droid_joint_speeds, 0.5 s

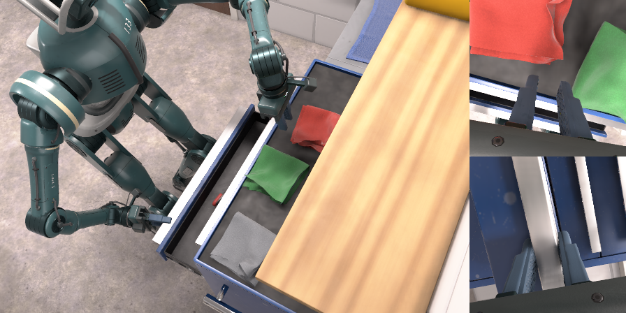R joints 11 44 -101 76 -98 -81 59, 284 -221 64, 94 33 0, 0 0 100, 24. L joints 104 12 -90 65 92 -92 58, 579 52 474, 18 2 -98, 8 -100 -1, 22. Torso joints 359. Base. Camera 886 -516 1417, -34 38 -86, 86 49 -12

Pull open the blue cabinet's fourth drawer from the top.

[-0.09, 0.01, -0.02, 0.01, -0.04, -0.09, -0.04, 1.00, 0.00, 0.00, 0.00, 0.00, 0.00, 0.00, 0.00, 0.80, 0.000, 0.000, 0.000, 0.000]
